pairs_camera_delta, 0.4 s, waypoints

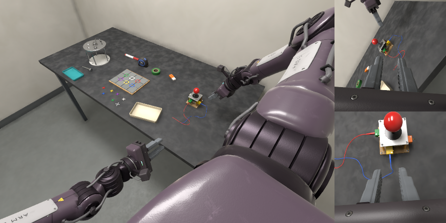R 237 -81 880, -40 32 86, 61 -61 51, 26. L -29 123 623, 65 -37 66, 20 92 33, 22. Camera 736, 0 -65 -76

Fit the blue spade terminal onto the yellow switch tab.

R: position x=+2 y=-5 z=-10 rotation rx=-0.1 ry=-0.1 rz=+0.0 | L: position x=+1 y=+0 z=+0
